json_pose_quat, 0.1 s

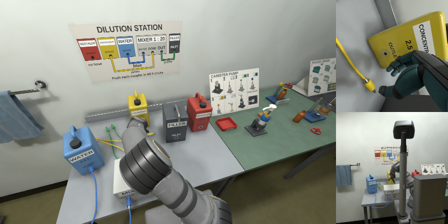R 562 113 73, 11 -37 -92, 99 8 8, 32, tips 13 17 104, 20 62 106, 5 62 105. Base. Camera 21 136 658, 73 -21 -65, -27 -96 0
{"arm": {"position": [0.562, 0.113, 0.073], "rotation": [0.167, 0.672, 0.714, -0.099], "gripper": 0.032, "thumb": [0.013, 0.017, 0.104], "index": [0.020, 0.062, 0.106], "middle": [0.005, 0.062, 0.105]}, "base": [0.000, 0.000, 0.000]}

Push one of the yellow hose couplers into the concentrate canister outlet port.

{"arm": {"position": [0.562, 0.110, 0.062], "index": [0.021, 0.062, 0.106], "middle": [0.005, 0.062, 0.106]}}
